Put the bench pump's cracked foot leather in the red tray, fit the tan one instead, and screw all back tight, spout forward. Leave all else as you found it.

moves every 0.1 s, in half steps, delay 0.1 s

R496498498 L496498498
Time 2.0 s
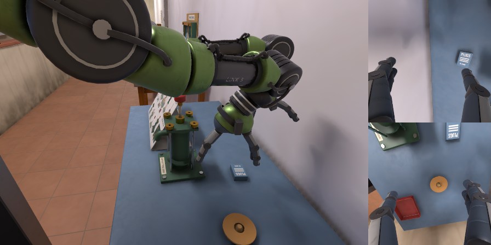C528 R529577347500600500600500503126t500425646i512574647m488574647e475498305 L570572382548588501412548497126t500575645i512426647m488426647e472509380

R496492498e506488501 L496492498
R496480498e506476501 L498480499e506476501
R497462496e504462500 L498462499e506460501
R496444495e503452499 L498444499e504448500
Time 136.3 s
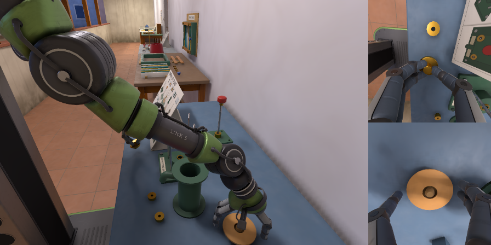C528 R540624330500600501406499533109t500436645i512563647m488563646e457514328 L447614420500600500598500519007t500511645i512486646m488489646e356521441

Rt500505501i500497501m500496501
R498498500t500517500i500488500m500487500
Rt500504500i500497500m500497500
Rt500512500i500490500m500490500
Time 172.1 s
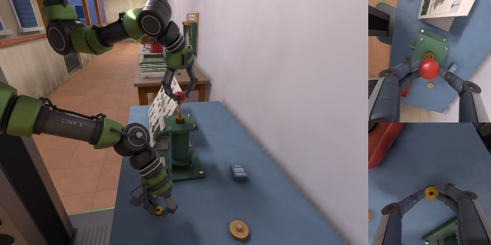C528 R483619339500600500413500549018t500484643i512518646m488518646e403514320 L497552399500600500590500544029t500523644i512477646m488478646e403512424

L498502500t500478492i500522491m500520492
Lt500492498i500508498m500507498
Lt500501500i500499500m500499500
Lt500502500i500498500m500498500
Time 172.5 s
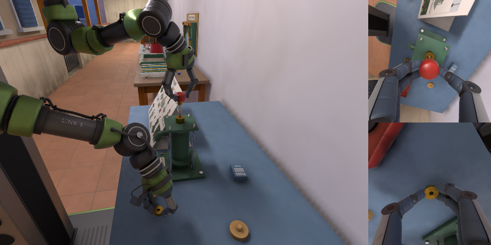C528 R483619339500600500413500549018t500484643i512518646m488518646e403514320 L497552399500600500590500544030t500524645i512477646m488478646e403512424

Lt500502500i500497500m500497500
L498498502t500503500i500496500m500496500
Lt500510500i500490500m500489500
hold
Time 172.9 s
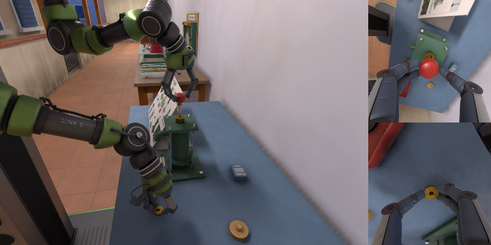C528 R483619339500600500413500549018t500484643i512518646m488518646e403514320 L497552399500600500590500544042t500530645i512471646m488472646e403512424

Li500493500
hold
L498494500
L498464500
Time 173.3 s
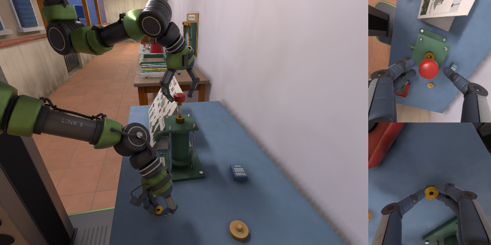C528 R483619339500600500413500549018t500484643i512518646m488518646e403514320 L497552399500600500590500544055t500536645i512465646m488465646e403512424

L498436500
L498438500
hold
Rt500526487i500474488m500474487 L496484501
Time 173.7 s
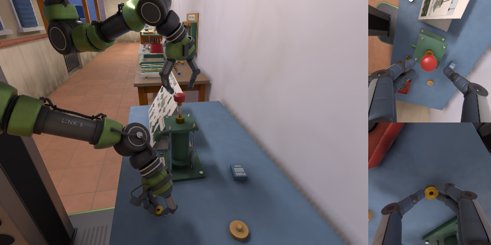C528 R483619339500600500413500549018t500484643i512518646m488518646e403514320 L497545399500600500590500544055t500536645i512464646m488465646e404512423

hold
hold
hold
R520460510500502500500 L473508529500492500500t500496500i500504500m500504500
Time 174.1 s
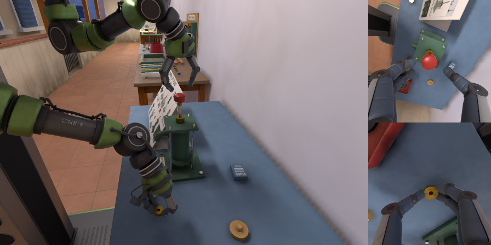C528 R483619339500600500413500549018t500483643i512518646m488518645e403514320 L497544399500600500590500544055t500536645i512464646m488465646e405512423

R546422522500506500500 L447522558500484500500i500505500
R577394541500510500500 L421548584500478500500t500495500m500505500
R597388555500512500500 L407570593500476500500t500496500i500505500m500504500
R610390570500512500500 L400588596500476500500t500492498i500506499m500506499
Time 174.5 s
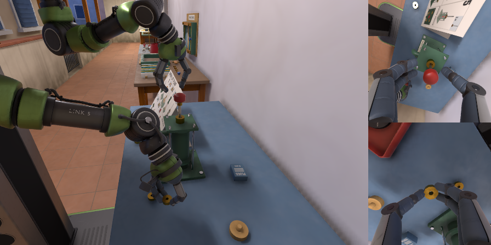C528 R491608343500600500415500552018t500483643i512518646m488518645e404514320 L489548407500600500586500551046t500532645i512469646m488469646e397513427

R616394580500512500500 L399598593500476500500t500498500i500502500m500502500
R614398589500512502500 L398604589500478500500t500492499i500506499m500506499
R608400598500514502500 L395608582500478500500t500502502i500499501m500499501
R596398608500514500500 L394612576502478500500t500503501
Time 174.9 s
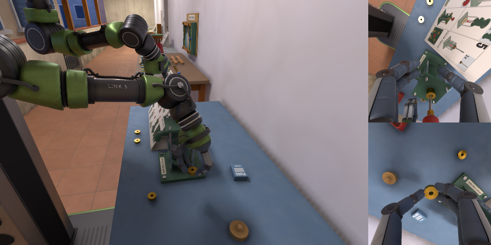C528 R512590358500600500419500559018t500483643i512518646m488518645e423513330 L471566424500600500578500563035t500525645i512474646m488474646e374513434

R582398617500514500500 L393614570502478498500
R559398629500514500500 L395618564502478498500
R536400638500514500500 L398624556500480500500
R502406646500514500500 L409632546500482500500
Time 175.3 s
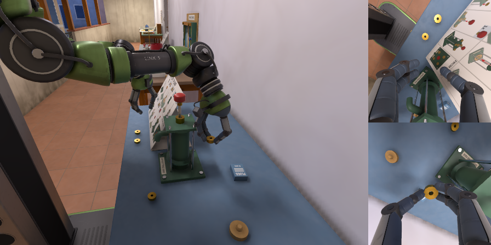C528 R523574378500600500424500565018t500483643i512518646m488518645e438507342 L455586435500600500569500572041t500530645i512472647m488472647e359510435

R470414645500514500500 L421638537500484500500
R434428639 L442630523
R410446628 L463612511
R405476601 L483574503
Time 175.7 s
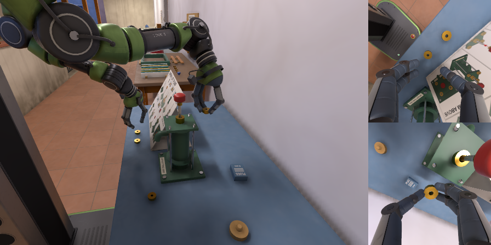C528 R518562399501600500428501569018t500483643i512518646m488518645e442503351 L445605440500600500564500577041t500530645i512472647m488472647e357509434

R418502571502496500500
R447520540502468502500
R472526517500438502500 L498502498
R489528504500414502500
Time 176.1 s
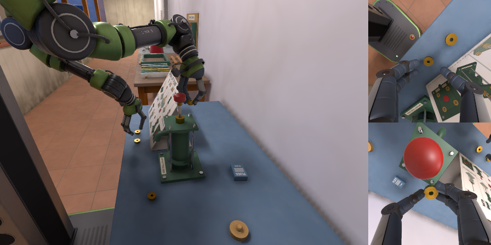C528 R506562410500600500422500563018t500483643i512518646m488518645e437503356 L444612440500600500564500577041t500530645i512472647m488472647e360510433

R496526499500402500500
R498526498502398500500
R500522498502402498500t500526488m500474488
R500516500502428498500
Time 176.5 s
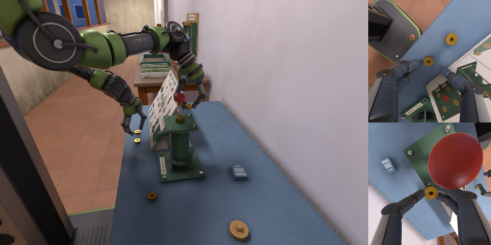C528 R505567411499600499401499515018t500483643i512518646m488518645e432507350 L444612440500600500564500577041t500530645i512472647m488472647e360510433

hold
hold
hold
hold
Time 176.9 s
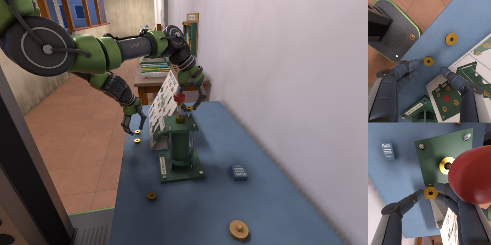C528 R506569411500600500400500491018t500482644i512517645m488517645e430509346 L444612440500600500564500577041t500530645i512472647m488472647e360510433

R498498498
R498498498500500498500
hold
L498500498
L501500496
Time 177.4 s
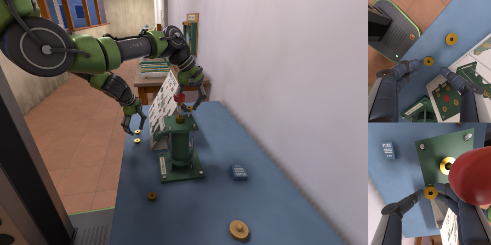C528 R506569411500600500400500490018t500482644i512517645m488517645e430509345 L444612440500600500564500577041t500530645i512472647m488472647e360510433

hold
hold
hold
R498506498 L501528496500498500500
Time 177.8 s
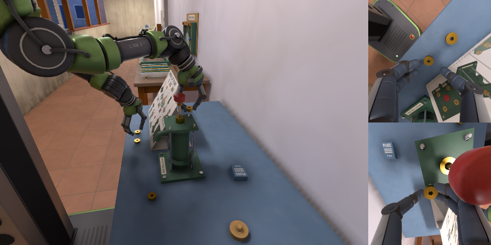C528 R506569411500600500400500490018t500482644i512517645m488517645e430509345 L444612440500600500564500577041t500530645i512472647m488472647e360510433

R496514497 L504556493
R498520498 L506576493
R498520498500506500500 L503574495
R498516498500540500500 L500552498
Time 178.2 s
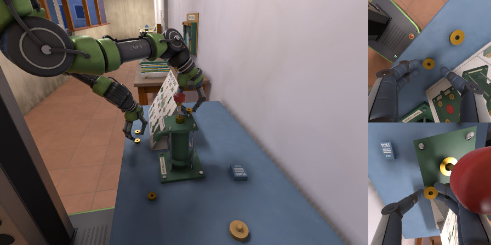C528 R505571411500600500400500491018t500482644i512517645m488517645e430509345 L445621439500600500563500577041t500530645i512472647m488472647e365511433

R498508498500580500500
R496502497502612500500 L498510500500500498500
R496500497500626500500
R496500497500632500500
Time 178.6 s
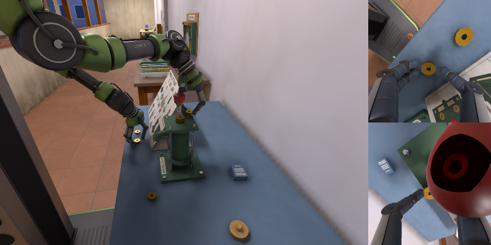C528 R505573410499600501405499532018t500482644i512516645m488517645e433507350 L445626439500600500563500577041t500530645i512472647m488472647e370512433

R496500497498634500500t500528486m500476489
R496500497498634500500 L498498498
R496500497498628500500
R496498497496592499500
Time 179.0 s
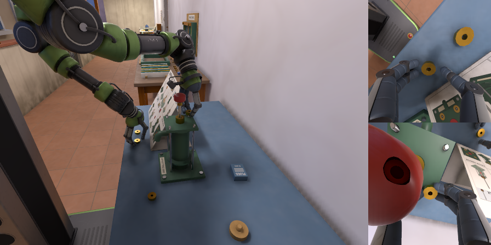C528 R505573410500600501452499587018t500482644i512516645m488516645e441500359 L445626439500600500563500577041t500530645i512472647m488472647e370512433

R496498497496554501500
hold
hold
hold
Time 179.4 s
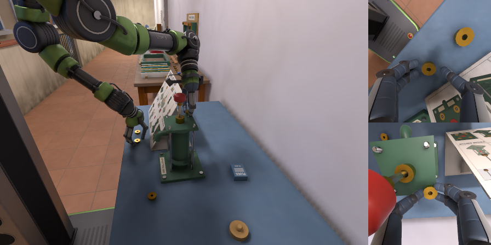C528 R505573410500600500481500598018t500482644i512516645m488517645e446495365 L445626439500600500563500577041t500530645i512472647m488472647e370512433

hold
R498496498t500522490i500482492m500482492 Lt500496500i500505500m500504500
R498492498500496500500t500508497i500494498m500493498 Lt500488500i500512500m500512500
R498478498500472500500t500499500i500501500m500501500 Lt500488500i500512500m500512500
R498464500502444500500t500498500i500502500m500502500 Lt500496499i500504499m500504499
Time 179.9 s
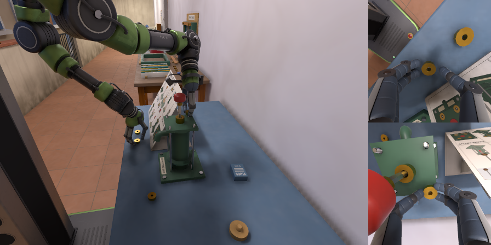C528 R505572410500600499480500598020t500481644i512517645m488518646e446496364 L445626439500600500563500577027t500523646i512479647m488478647e369512433

R498464500502410500500t500497500i500502500m500502500 Lt500487494i500511496m500510496
R498476498500388498500t500496500i500504500m500504500 Lt500476488i500520491m500518492
R499488496500374498500t500487501i500514501m500514501 Lt500471484i500525489m500523490
R491492504498376498500t500479501i500522501m500522501 L500496498i500525489m500523490
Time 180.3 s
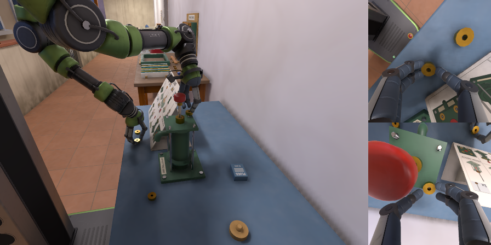C528 R505568411499600501437499577027t500477645i512521646m488521646e438502357 L445626439500600500563500577019t500517643i512481646m488483646e369512433

R447496540498410498500i500519501m500519501 L500476500t500473486i500527488m500524489
R400502575500448498500t500489500i500512500m500512500 L500456500
R403516574 L498458500
R440528545 L496472499
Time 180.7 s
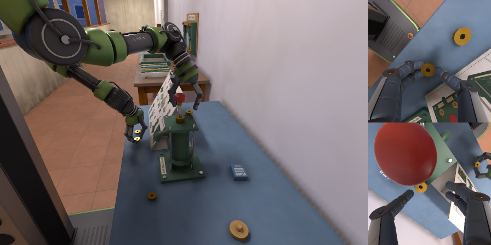C528 R499568416500600500409500541066t500458646i512541647m488541647e432506354 L445623439500600500563500577018t500517643i512481646m488482645e368512433

R496530509t500499500
R535522487500500500500
R547512471
R536506463
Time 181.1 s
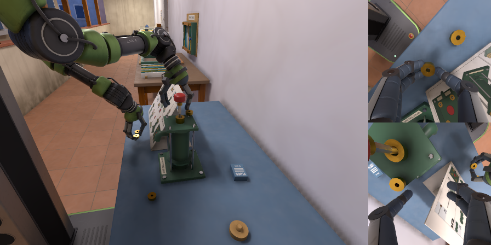C528 R495572420500600500407500538069t500457645i512542647m488543647e432505356 L444619439500600500563500577018t500517643i512481646m488482645e365511433

R516504454
R498504451
R482504451t500499500
R468502459
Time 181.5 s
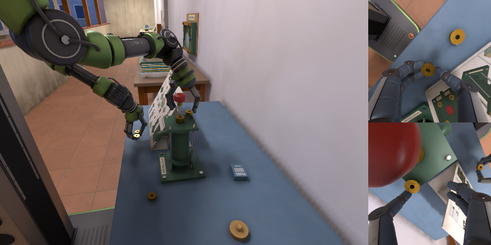C528 R499572416500600500407500537072t500453645i512543647m488543647e431506353 L445620439500600500563500577018t500517643i512481646m488482645e365511433

R458500475t500506500 Lt500474488m500525489
R451498492t500508500
R445494517t500510500
R444490542t500511500
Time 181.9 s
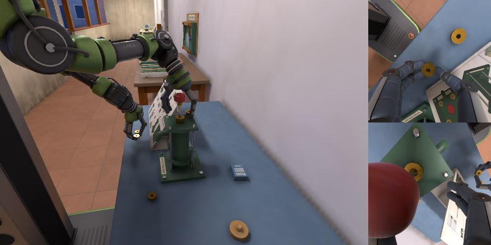C528 R495573410500600500408501538077t500449645i512543647m488543647e427508348 L445619438500600500564500577018t500517643i512482646m488483645e365511433

R473488562t500512500 Lt500477490i500522490m500520492
R510492570 Lt500482493i500519493m500516494
R542500542t500499500 Li500519492
R557506510t500496500
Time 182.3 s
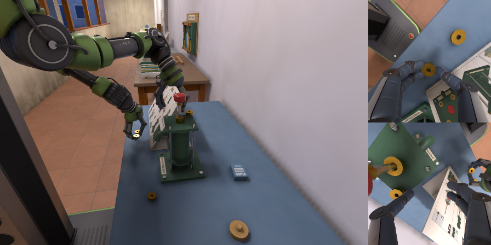C528 R489572418500600500408500538065t500461645i512543647m488543647e428507352 L444619439500600500563500577019t500518644i512482646m488483646e365511433

R551506480
R536504463t500497500
R516502454
R500502451
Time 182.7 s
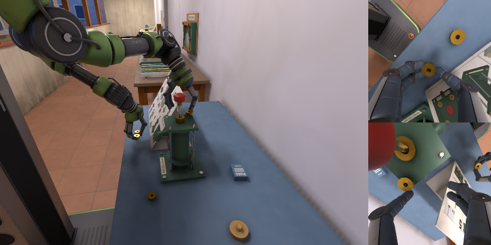C528 R498572419500600500407500538067t500458645i512543647m488543647e432505355 L445619439500600500563500577019t500518644i512482646m488483646e365511433

R482504451t500499500
R467502460
R456500474t500505501
R451498492t500508501
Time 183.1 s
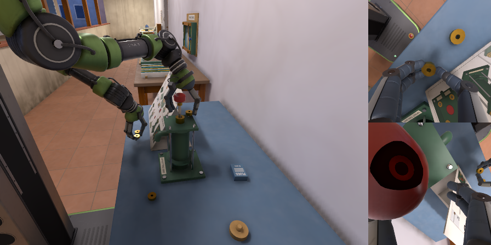C528 R498573412500600500407500537076t500450645i512543647m488543647e430507350 L445619439500600500563500577019t500518644i512482646m488483646e365511433

R445494517t500510501
R443490537t500512500
R457488540t500512500
R475490530t500509500
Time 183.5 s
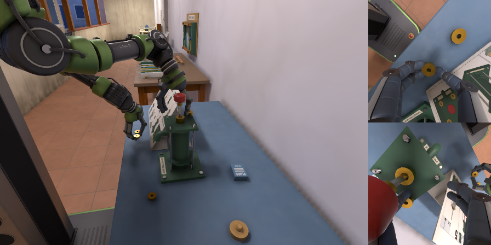C528 R490573412500600499408500539072t500454646i512543647m488543647e426509348 L445619438500600500564500577019t500518644i512482646m488483646e365511433

Rt500499500
Rt500496500
Rt500495500
hold
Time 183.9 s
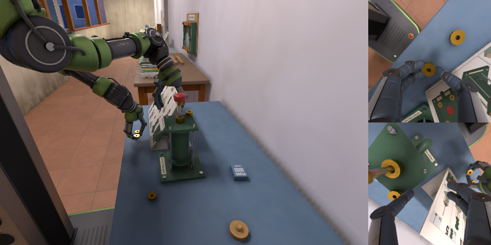C528 R487571416500600500407500538068t500458646i512543647m488543647e426508349 L445620439500600500563500577019t500518644i512482646m488483646e365511433

hold
hold
hold
R498500498
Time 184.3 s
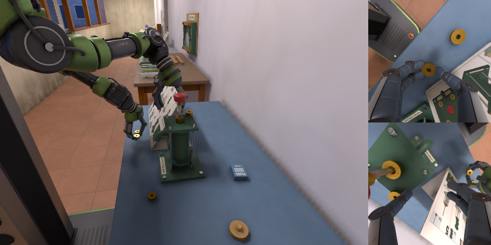C528 R487571416500600500407500538069t500456646i512543647m488543647e426508349 L445619439500600500563500577019t500518644i512482646m488483646e365511433

hold
hold
R514498519
R533500538
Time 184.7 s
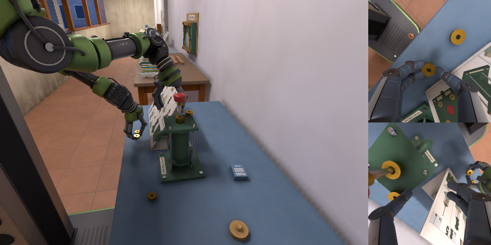C528 R487572416500600500407500538069t500456646i512543647m488543647e426508349 L445619439500600500563500577019t500518644i512482646m488483646e365511433

R553502531
R562506509
R553506480
R536506463
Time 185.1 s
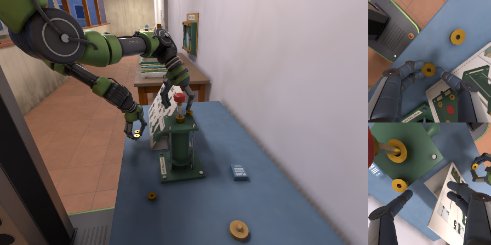C528 R495572420500600500407500538068t500457646i512543647m488543647e431505355 L445620439500600500563500577019t500518644i512482646m488483646e365511433

R516504454
R500504449t500497500
R482504451
R468502459
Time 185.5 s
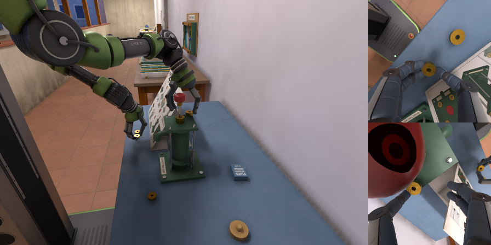C528 R499573415500600500407500537074t500452646i512543647m488543647e432506353 L445620439500600500563500577019t500518644i512482646m488483646e365511433

R456498474t500505500
R450496494t500507500 L498498500
R445492517t500509500
R447490540t500510500
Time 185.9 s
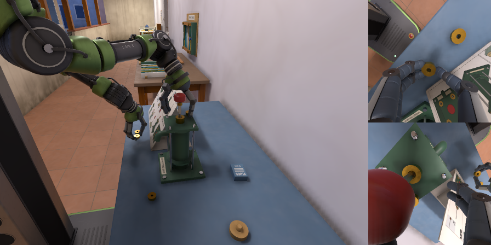C528 R493573410500600500408500538076t500450645i512543647m488543647e427509348 L445619438500600500564500577019t500518644i512482646m488483646e365511433

R475490560t500510500
R510494568
R540500541t500499500
R557504510t500497500
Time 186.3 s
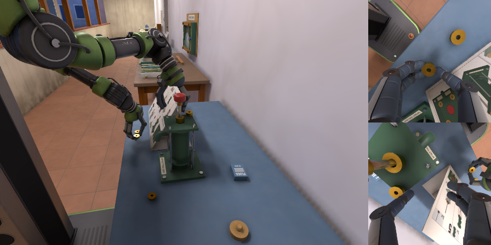C528 R490572419500600500408500538066t500460645i512543647m488543647e428507352 L444619439500600500563500577019t500518644i512482646m488483646e365511433

R551506480
R536504463t500498500
R516504454
R499504449t500496500
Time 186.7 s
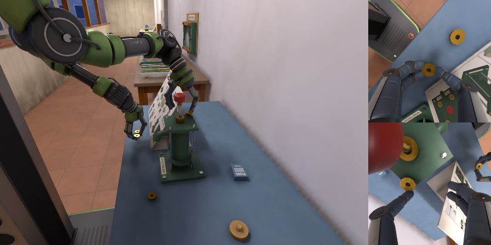C528 R499573418500600500407500537069t500457645i512543647m488543647e432505354 L445619439500600500563500577019t500518644i512482646m488483646e365511433

R482504451
R467502460
R458498477t500505500 Lm500517493
R450496494t500507500
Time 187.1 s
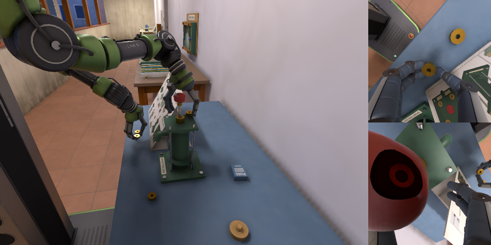C528 R497573411500600500407500538076t500450645i512543647m488543647e430507350 L445619439500600500564500577019t500518644i512482646m488483646e365511433

R445492517t500508500
R445490540t500510501
R473490562t500511501
R508492567
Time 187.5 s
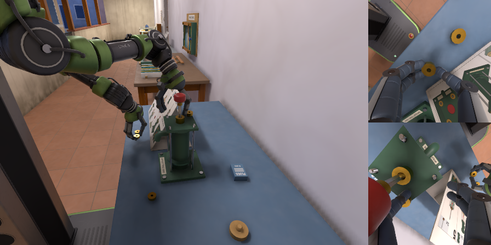C528 R489573413500600500408500539070t500455646i512543647m488543647e426509348 L445619438500600500564500577019t500518644i512482646m488484645e365511433

R542500544t500501500
R559504512t500497499
R553506481
R536504463t500497500
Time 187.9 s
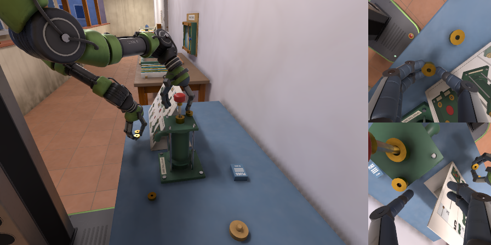C528 R495573420500600499407500538068t500458645i512543647m488543647e431505356 L445620439500600500563500577019t500518644i512482646m488484645e365511433

R516504454
R499502449
R482504451t500499500
R470502459t500503500
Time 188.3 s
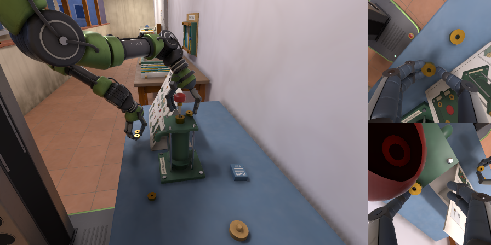C528 R499573415500600500407500537073t500452646i512543647m488543647e432506353 L445619439500600500563500577019t500518644i512482646m488484645e365511433

R473500474t500505500
Rt500507500
R489500496t500507500
Rt500508500
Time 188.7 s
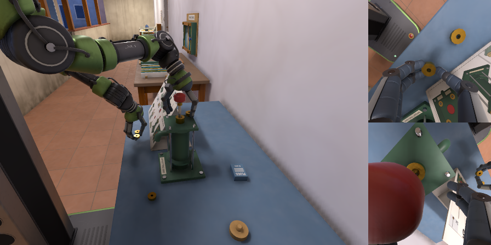C528 R496573410500600500407500538073t500452645i512543647m488543647e428508348 L445619439500600500563500577019t500518644i512482646m488484645e365511433

hold
Rt500508500
R492498500t500508500
R479498504t500508500
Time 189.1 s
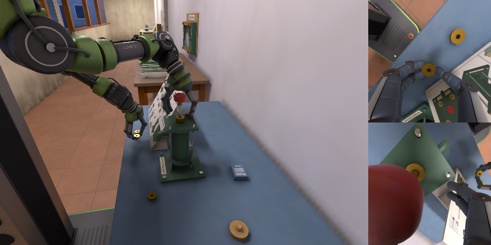C528 R496573410500600500408500538072t500454645i512543647m488543647e428508348 L445619439500600500563500577019t500518644i512482646m488484645e365511433

R463496509t500508500
R450492524
R448488544t500508500
R475488560
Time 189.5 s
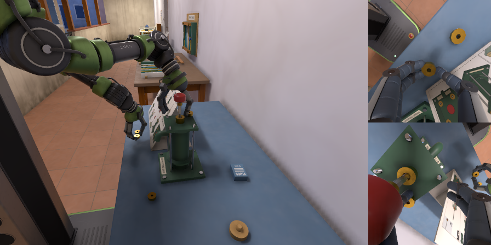C528 R491573412500600500408500539066t500459646i512543647m488543647e427509347 L445619439500600500563500577019t500518644i512482646m488484645e365511433

R509494563t500499500
R543502540t500495500
R561506513
R555506481t500496500
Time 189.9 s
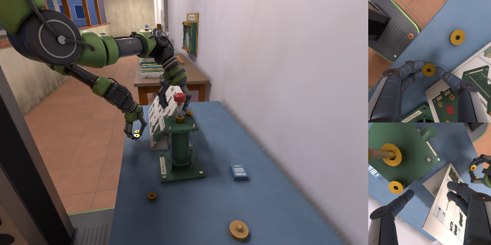C528 R493572421500600499407500538067t500459646i512543647m488543647e429506355 L445619439500600500563500577019t500518644i512482646m488484645e365511433

R540504464
R518502453
R499502449
R480502451
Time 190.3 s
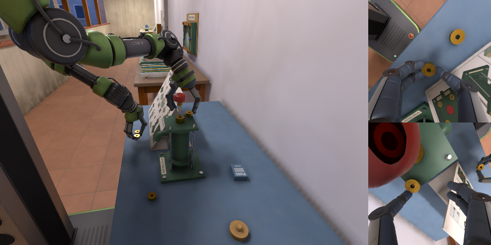C528 R500573416500600500407500537071t500455646i512543647m488543647e432505354 L445619439500600500563500577019t500518644i512482646m488484645e365511433

R466500458 Lt500482493m500517492
R454498474t500504500
R446498493t500506500
R443494519t500507500
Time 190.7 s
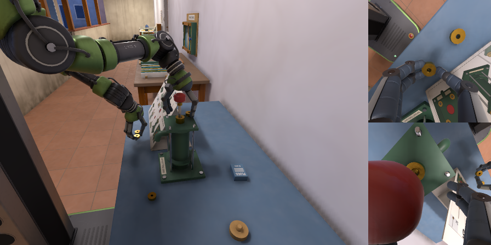C528 R495573410500600500407500538074t500451645i512543647m488543647e428508348 L445619439500600500564500577019t500519644i512483646m488484645e365511433

R448490542t500508500
R477490561t500508500
R511494566
R544500544t500499500
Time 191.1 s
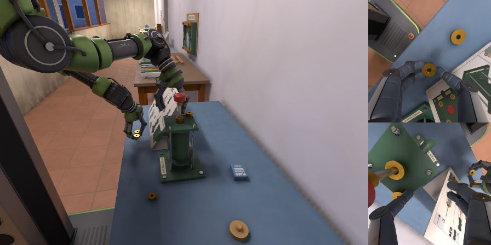C528 R489572417500600500408500538067t500459645i512543647m488543647e426508350 L444619439500600500563500577019t500519644i512483646m488484645e365511433

R558504514t500497500
R555504483
R538504463t500498500
R518502453
